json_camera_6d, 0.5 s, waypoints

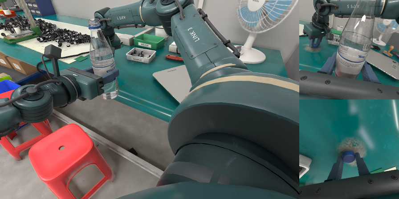R -206 -193 697, -21 50 84, -81 40 -44, 32. L -132 -89 439, 47 -47 75, 88 31 -36, 57. Camera 340, 0 -75 -66
{"right": {"position": [-0.206, -0.193, 0.697], "rotation": [0.556, 0.767, -0.322, -0.805, 0.400, -0.437], "gripper": 0.032}, "left": {"position": [-0.132, -0.089, 0.439], "rotation": [0.066, -0.825, -0.561, 0.880, 0.313, -0.358], "gripper": 0.057}}

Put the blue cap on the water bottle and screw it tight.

{"right": {"position": [-0.185, -0.274, 0.530], "rotation": [0.556, 0.766, -0.322, -0.805, 0.401, -0.437], "gripper": 0.027}, "left": {"position": [-0.132, -0.090, 0.437], "rotation": [0.065, -0.824, -0.563, 0.880, 0.313, -0.357], "gripper": 0.051}}
